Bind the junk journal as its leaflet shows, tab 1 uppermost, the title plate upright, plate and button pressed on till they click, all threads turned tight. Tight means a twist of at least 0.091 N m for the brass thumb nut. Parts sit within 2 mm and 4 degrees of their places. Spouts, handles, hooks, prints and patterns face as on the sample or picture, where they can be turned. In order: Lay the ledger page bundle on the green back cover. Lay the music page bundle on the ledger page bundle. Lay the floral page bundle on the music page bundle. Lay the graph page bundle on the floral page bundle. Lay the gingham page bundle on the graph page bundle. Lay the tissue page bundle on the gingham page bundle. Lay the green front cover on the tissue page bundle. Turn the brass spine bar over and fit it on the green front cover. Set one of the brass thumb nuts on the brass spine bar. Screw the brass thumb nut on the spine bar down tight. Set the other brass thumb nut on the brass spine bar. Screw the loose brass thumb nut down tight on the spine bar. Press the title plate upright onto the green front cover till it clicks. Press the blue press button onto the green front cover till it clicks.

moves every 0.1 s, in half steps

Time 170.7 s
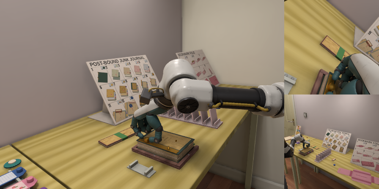C515 R499570379501600500421501562013t517527607i517567608m506544574r490541565l479539559e597532358

R499498497499390502500
R499498497497390501500
R499496497497388501500
R497496497498390499500
R499496497498390499500
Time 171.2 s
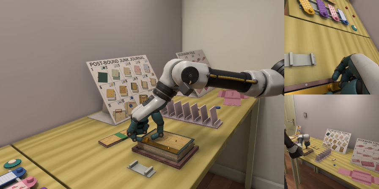C515 R498570379500600501402500480013t517527607i517567608m506544574r490541565l479539559e600528380

R499496497498394499500
R499496497496392499500
R499496496496392499500
R499494496498392499500
R501494496498396499500
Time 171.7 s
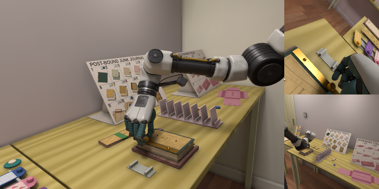C515 R498571379500600501467501406013t517527607i517567608m506544574r490541565l479539559e580517385

R501494496498408499500
R503494497498424499500
R505494498501434498500
R505494498501444498500
R504494495500466500500
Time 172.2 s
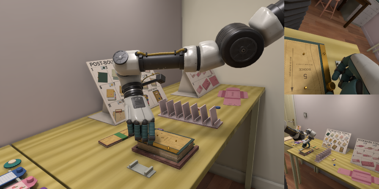C515 R498571379500600500528500404013t517527607i517567608m506544574r490541565l479539559e558502374

hold
hold
hold
hold
hold
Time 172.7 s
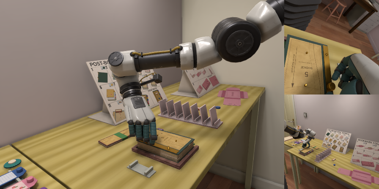C515 R498571379500600500537500407013t517527607i517567608m506544574r490541565l479539559e556500373

R503494497
hold
hold
Rt500502500i500497500
R504496499500502500500t500505500i500495500
R504496499500504500500i500495500
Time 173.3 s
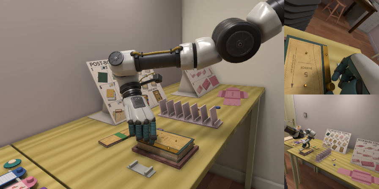C515 R498570378500600500536500407010t517529607i517564608m506544574r490541565l479539559e557501374

R504496499500506500500i501495500
R504496499500514500500i501495500
R504496499500526500500t501502500i501495500
R503496499502544501500t500503500i500494500
R502496501500560500500t501503498i501495497
